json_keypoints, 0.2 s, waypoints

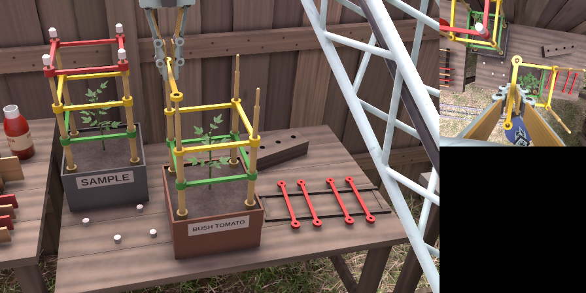R 716 -680 526, 0 0 -100, -85 -53 0, 10. Base. Camera 289 210 1000, 26 -77 -58, -95 -33 1
{"arm": {"points": [715.4, -679.2, 645.8, 728.5, -671.7, 525.8, 702.6, -687.7, 525.8]}, "base": [0.0, 0.0, 0.000]}

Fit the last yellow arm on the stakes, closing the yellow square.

{"arm": {"points": [715.2, -679.2, 597.6, 723.9, -674.3, 477.6, 706.9, -684.8, 477.6]}, "base": [-0.1, 0.0, 0.000]}
